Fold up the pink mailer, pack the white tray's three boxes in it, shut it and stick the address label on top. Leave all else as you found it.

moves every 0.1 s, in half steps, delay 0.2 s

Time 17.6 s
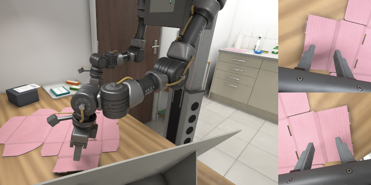C523 R438606463478596486481509598040e496554534 L455606360474596506486490599040e532543394

R498500496495498508500 L499502502502500508500
R497506505
hold
hold
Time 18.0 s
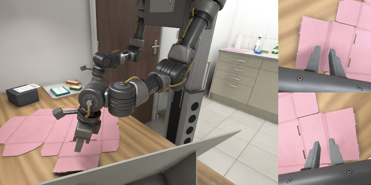C523 R438604461472594483480512597020e494554537 L455604361468594507487489598020e534545397

R500500500500500500480 L500500500500500500480
hold
hold
hold
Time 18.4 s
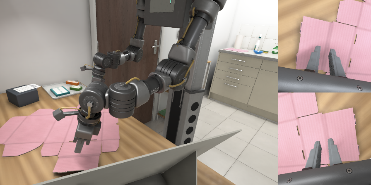C523 R438605462472594483480512597002e494554537 L455605361467594507487488598006e534545397

hold
hold
R498504511503502495540 L500506493499500494540
R495510523505502492540 L501510484499500490540
R493512529506502490540 L502512478499500487540
